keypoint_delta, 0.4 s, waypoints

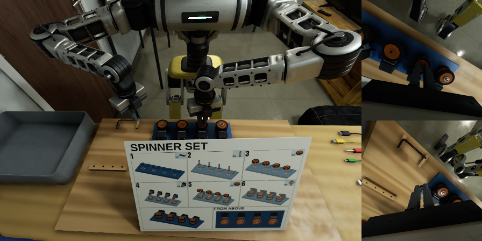R -188 470 398, 1 100 0, 65 0 76, 9. L 62 514 398, 0 100 0, 97 0 23, 9. Base. Camera 593, -3 78 62, 100 4 0

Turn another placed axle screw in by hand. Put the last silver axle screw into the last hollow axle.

R500500500506500506494501493 L500500500489500476509500522
